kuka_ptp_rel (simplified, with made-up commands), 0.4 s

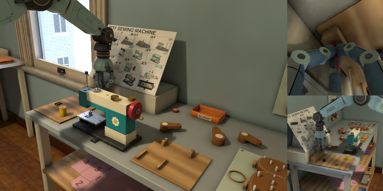R joints -3 52 61 0 59 -117, 630 33 65, 0 0 -100, -50 87 0, 0, tips 0 -7 146, 8 4 147, -7 3 146. Torso joints 271. Base. Camera -86 -706 435, 76 53 -37, 59 -81 5

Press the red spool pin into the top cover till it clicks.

PTP_REL {A1 0.00, A2 -0.54, A3 -0.01, A4 0.00, A5 0.54, A6 0.00}
GRIP(0.9)
